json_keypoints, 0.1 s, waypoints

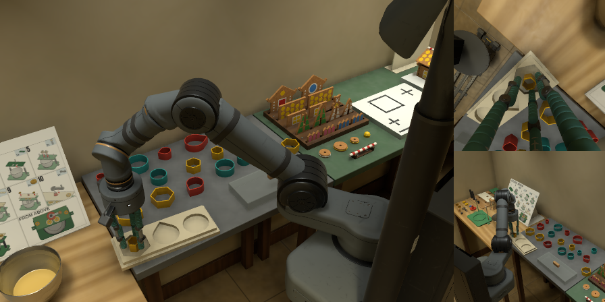R 534 319 43, -1 0 -100, 29 96 0, 37. Base. Camera -233 677 944, 59 -53 -61, -68 -73 -2
{"arm": {"points": [534.5, 319.3, 163.4, 525.4, 291.7, 43.6, 542.3, 346.4, 43.3]}, "base": [0.0, 0.0, 0.000]}

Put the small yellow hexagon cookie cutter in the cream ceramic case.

{"arm": {"points": [534.9, 312.1, 183.4, 525.7, 284.6, 63.6, 542.5, 339.3, 63.3]}, "base": [0.1, 0.5, 0.001]}
